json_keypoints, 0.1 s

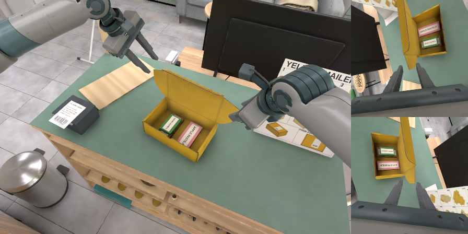R 748 -72 1036, 43 29 -85, 88 -34 33, 44. L 780 265 1050, 41 -30 -86, -90 5 -44, 44. Base. Camera 320 -72 1490, 55 27 -79, 49 -87 4
{"right": {"points": [695.9, -107.3, 1138.1, 719.6, -60.9, 1025.4, 775.9, -83.0, 1046.3]}, "left": {"points": [731.2, 300.2, 1154.0, 751.7, 266.3, 1036.3, 808.8, 263.1, 1064.5]}, "base": [0.0, 0.0, 0.000]}

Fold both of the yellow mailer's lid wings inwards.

{"right": {"points": [737.5, -104.9, 1155.4, 745.0, -67.2, 1037.3, 805.7, -73.2, 1056.6]}, "left": {"points": [770.8, 310.4, 1156.0, 772.9, 273.7, 1037.4, 833.4, 268.9, 1057.1]}}
